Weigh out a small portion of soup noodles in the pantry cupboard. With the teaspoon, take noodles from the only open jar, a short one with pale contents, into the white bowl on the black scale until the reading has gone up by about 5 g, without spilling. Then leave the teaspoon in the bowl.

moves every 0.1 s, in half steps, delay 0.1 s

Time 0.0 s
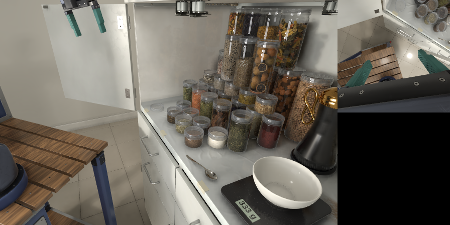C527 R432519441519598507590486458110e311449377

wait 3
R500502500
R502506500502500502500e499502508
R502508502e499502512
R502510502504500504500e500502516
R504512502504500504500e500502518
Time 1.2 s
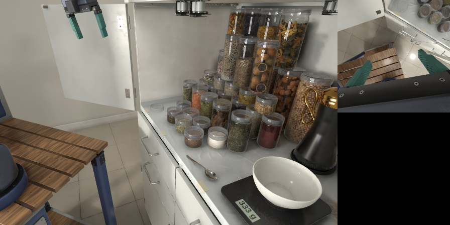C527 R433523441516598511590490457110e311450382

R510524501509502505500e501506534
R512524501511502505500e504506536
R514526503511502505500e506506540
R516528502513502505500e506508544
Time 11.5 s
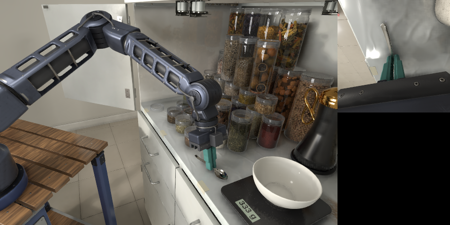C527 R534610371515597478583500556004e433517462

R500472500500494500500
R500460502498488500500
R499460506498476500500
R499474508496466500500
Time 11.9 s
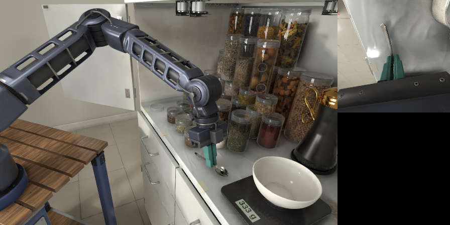C527 R534605371516596479580500560004e431513461

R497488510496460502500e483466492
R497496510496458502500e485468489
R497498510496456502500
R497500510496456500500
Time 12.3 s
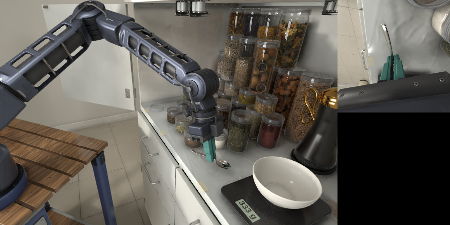C527 R533603373519596481564503577004e428507459

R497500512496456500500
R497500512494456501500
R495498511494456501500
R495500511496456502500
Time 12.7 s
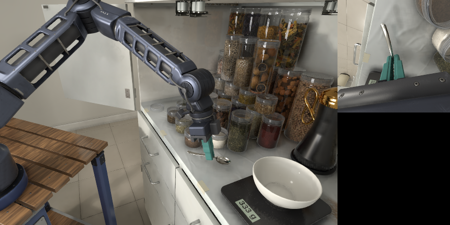C527 R533603375524596483542505591004e426500455

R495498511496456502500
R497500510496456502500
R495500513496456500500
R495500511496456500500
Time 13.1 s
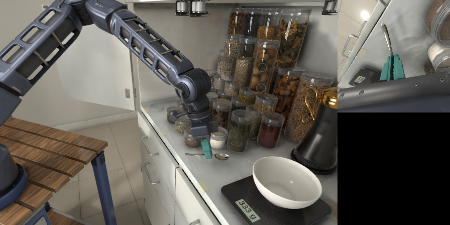C527 R532603377526596487519508598004e425494451

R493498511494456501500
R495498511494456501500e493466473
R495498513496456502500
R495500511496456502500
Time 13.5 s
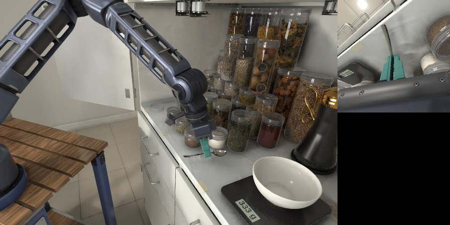C527 R531603379529595492493511599004e423487446

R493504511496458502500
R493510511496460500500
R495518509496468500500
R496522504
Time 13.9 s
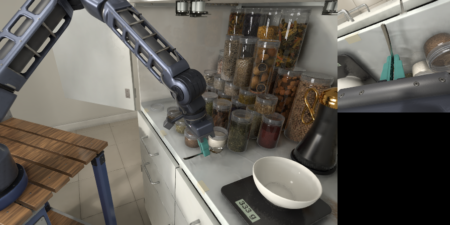C527 R530604381529596497465513593004e423481438

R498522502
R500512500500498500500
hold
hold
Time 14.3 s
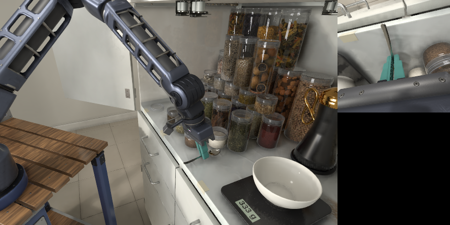C527 R530607381529596498460514591004e425481438

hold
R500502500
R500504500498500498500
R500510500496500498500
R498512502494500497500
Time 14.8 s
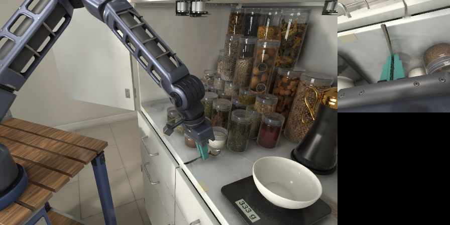C527 R530607381530595498460515590004e425481438

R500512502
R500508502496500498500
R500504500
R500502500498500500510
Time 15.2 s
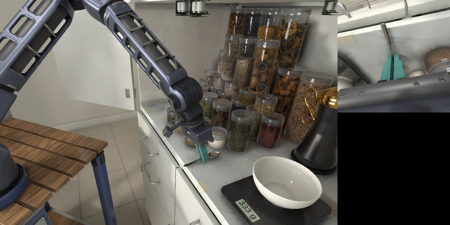C527 R530609381531595495460517590004e425483440

R500500500
hold
hold
hold
